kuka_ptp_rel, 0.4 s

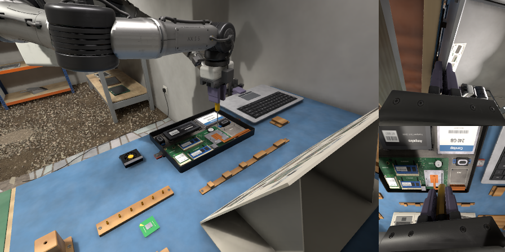R joints 85 25 -95 86 85 -82 -89, 574 -98 140, 1 0 -100, 50 87 0, 16. L joints 53 42 -94 68 -121 -37 101, 639 231 12, 75 -66 0, 0 0 100, 5. Torso joints 304. Base. Camera 659 -672 406, -26 80 -54, 96 26 -7

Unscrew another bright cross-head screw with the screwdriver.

R: PTP_REL {A1 -0.17, A2 -0.32, A3 0.52, A4 -0.80, A5 0.12, A6 -0.39, A7 50.73}
R: GRIP(0.0)
L: PTP_REL {A1 0.07, A2 0.13, A3 0.06, A4 0.24, A5 0.05, A6 0.16, A7 -0.06}
L: GRIP(0.0)
SET_torso({t1 -1.2})
